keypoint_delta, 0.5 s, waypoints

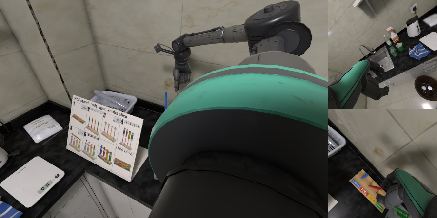R 64 400 673, -9 94 -33, 26 34 90, 11, tips 15 28 124, 15 66 125, 6 43 74, -10 40 66, -22 39 60. L -479 254 -179, 1 100 -1, 95 -1 -32, 30, tips 15 -24 125, 24 -69 126, 6 -69 126, -10 -41 66, -21 -39 59. Base. Head -63 38. Camera 1507, 0 62 79, 100 0 0

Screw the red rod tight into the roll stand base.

R469501495599502523550499505t499500500i500500500m500500500r500500500l501500499 L499500501497500501505500498t500500500i500501500r500500500l500500499 B500500500
